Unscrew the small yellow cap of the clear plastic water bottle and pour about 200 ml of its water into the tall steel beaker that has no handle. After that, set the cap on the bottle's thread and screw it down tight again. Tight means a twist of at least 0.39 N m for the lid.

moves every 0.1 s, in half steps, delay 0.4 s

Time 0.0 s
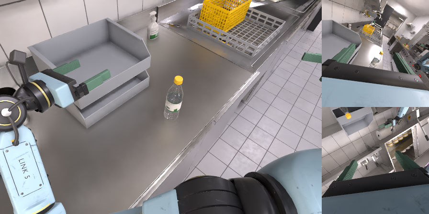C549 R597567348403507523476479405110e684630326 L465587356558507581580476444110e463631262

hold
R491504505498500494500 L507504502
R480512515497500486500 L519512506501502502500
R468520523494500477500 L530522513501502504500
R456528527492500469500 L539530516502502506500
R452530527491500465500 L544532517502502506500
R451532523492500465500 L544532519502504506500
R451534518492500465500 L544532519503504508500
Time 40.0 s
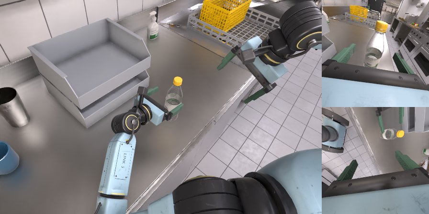C549 R562595358476594524440466572110e649552352 L520633381564518574576500435110e481648269

hold
hold
hold
hold
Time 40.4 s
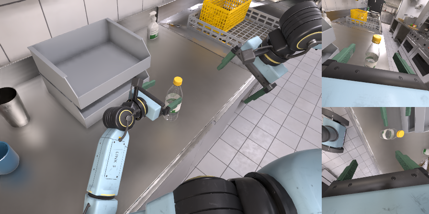C549 R562595358476594524440466572110e649552352 L518625378565518574576500434110e477645268

hold
hold
hold
hold
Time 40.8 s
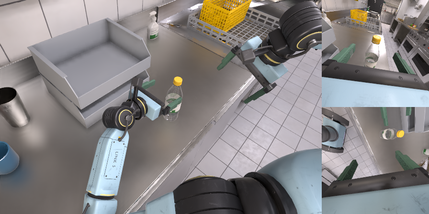C549 R562595358476594524440466572110e648552352 L518625378565517574576500434110e477645268

hold
hold
hold
hold
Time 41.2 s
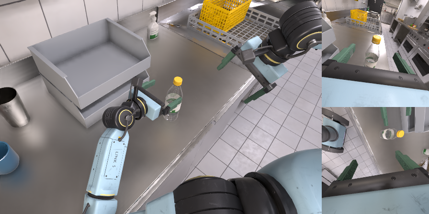C549 R562595358476594524440466572110e648552352 L518625378565517574576500434110e477645268

hold
hold
hold
hold
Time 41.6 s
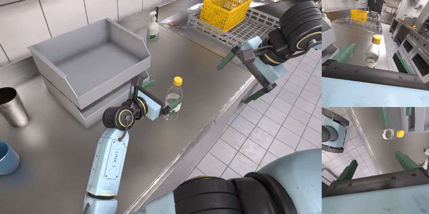C549 R562595358476594524440466572110e648552352 L518625378565517574576500434110e477645268

hold
hold
hold
hold
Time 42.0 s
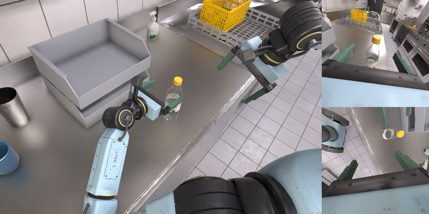C549 R562595358476594524440466572110e648552352 L518625378565517574576500434110e477645268

done
